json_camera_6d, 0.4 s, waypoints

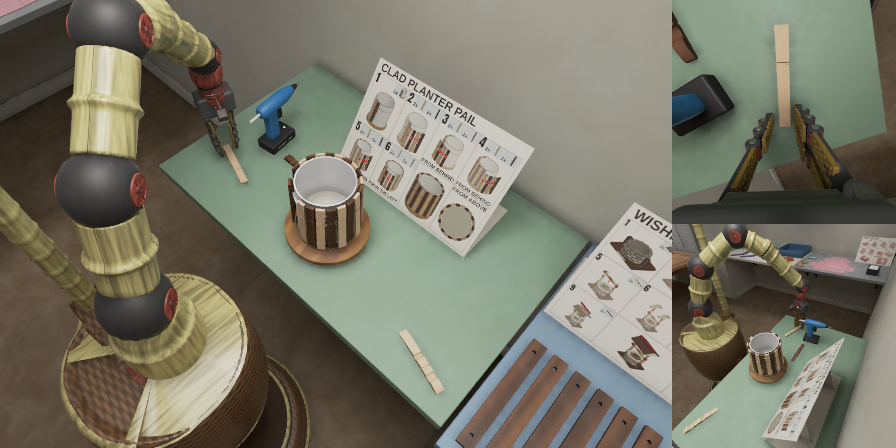R -298 -218 1312, 2 59 81, -89 38 -25, 32. Base. Camera 1001, 0 -55 -83
{"arm": {"position": [-0.298, -0.218, 1.312], "rotation": [0.456, 0.713, -0.532, -0.890, 0.379, -0.254], "gripper": 0.032}, "base": [0.000, 0.000, 0.000]}

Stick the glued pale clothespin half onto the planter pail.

{"arm": {"position": [-0.298, -0.217, 1.312], "rotation": [0.456, 0.717, -0.527, -0.890, 0.381, -0.251], "gripper": 0.016}, "base": [0.000, 0.000, 0.000]}
